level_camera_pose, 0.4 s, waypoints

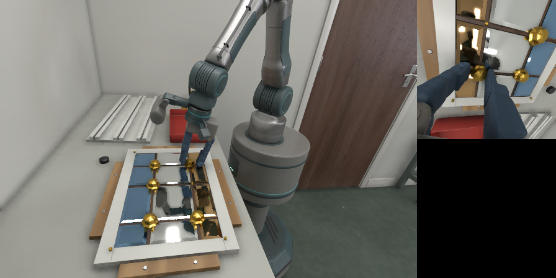R -40 370 542, -20 98 -1, -98 -20 -4, 33. Base. Camera 405, 4 48 88, 100 -8 0
R490592386480598499402480496033 B500500500

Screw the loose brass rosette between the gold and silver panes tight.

R491592383486598485436479426033
